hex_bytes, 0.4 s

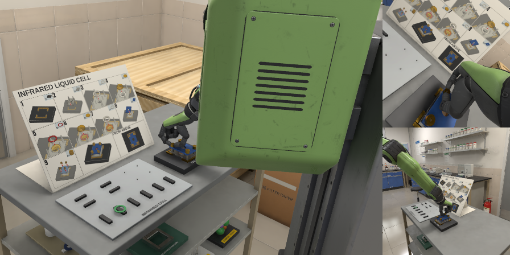R -19 613 1149, 1 100 -1, -90 1 43, 3, tips 18 34 106, 19 59 108, 6 44 63, -10 42 56. Base. Camera 658, 3 42 91, 100 -7 0

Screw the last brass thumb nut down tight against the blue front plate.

800800800800800800EE17F27B88138068738188027FF8208007FB821800800800
